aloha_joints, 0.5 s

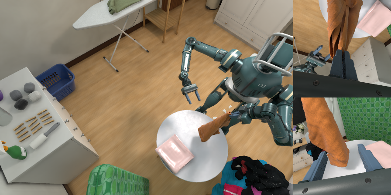R joints 66 82 -79 117 -17 32 -88, 437 -190 1037, 37 90 -22, 93 -38 0, 65. L joints 95 21 -48 87 98 -109 -8, 455 47 1217, 9 -41 -91, 98 19 1, 3. Torso joints 382. Base. Camera 1094 -39 2134, -34 -33 -88, -73 68 2
[1.658, 0.372, -0.839, 1.523, 1.708, -1.902, -0.139, 0.03, 1.155, 1.432, -1.376, 2.044, -0.301, 0.558, -1.534, 0.59, 0.382, 0.000, 0.000, 0.000]

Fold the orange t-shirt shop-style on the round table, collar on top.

[1.658, 0.372, -0.839, 1.523, 1.709, -1.903, -0.140, 0.05, 1.155, 1.432, -1.376, 2.044, -0.301, 0.558, -1.534, 0.59, 0.382, 0.000, 0.000, 0.000]
